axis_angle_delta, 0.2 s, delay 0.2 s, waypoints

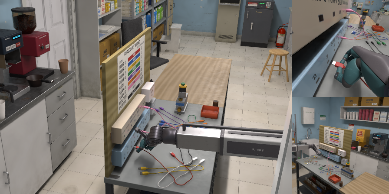R 815 -102 56, 54 3 -84, -4 -100 -6, 0, tips 18 35 104, 19 58 103, 7 32 70, -8 28 64, -17 31 56. Base. Camera 385 1384 1028, 24 -89 -40, -96 -27 2

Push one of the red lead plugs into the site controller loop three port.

position: 0.3 0.0 -0.1; rotation: 0.28 -0.96 0.02 0.2; thumb: 0.1 0.8 -0.6; index: 0.2 -0.8 -0.4; middle: 0.0 0.0 0.0; ring: 0.0 0.0 -0.1; little: 0.1 0.0 0.0
base: 0.0 0.0 0.1
